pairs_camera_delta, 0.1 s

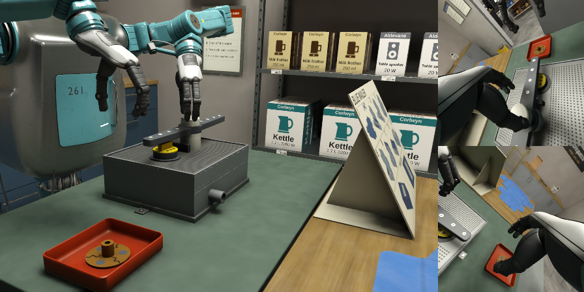R -181 -72 683, -3 97 26, 88 15 -44, 70, tips 15 4 124, 24 90 125, 6 89 125. L -75 -80 877, -2 96 26, -29 -26 92, 67, tips 15 -2 124, 24 -84 125, 6 -83 125. Base. Camera 348, 3 -96 -26

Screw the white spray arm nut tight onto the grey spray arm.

R: position x=+0 y=+0 z=+0 grip=+1 thumb thumb_x=+0 thumb_y=+0 thumb_z=+0 index index_x=+0 index_y=+0 index_z=+0 middle middle_x=+0 middle_y=+0 middle_z=+0 | L: position x=+4 y=-1 z=+22 rotation rx=+0.0 ry=+0.1 rz=+0.1 grip=-6 thumb thumb_x=-1 thumb_y=-6 thumb_z=+0 index index_x=+0 index_y=+0 index_z=+0 middle middle_x=+0 middle_y=+0 middle_z=+0 | base forward=+0 left=+0 turn_left=+0.0
